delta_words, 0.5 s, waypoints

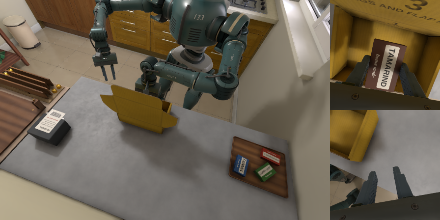R -244 616 605, 13 91 -40, -95 0 -30, 30. L -39 636 469, -5 98 -17, -96 0 29, 54. Base. Camera 762, 7 83 56, 100 -8 0

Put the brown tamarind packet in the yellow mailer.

R right 0 L left 51 down 14 away 7 cw 1 close 2 B500500500
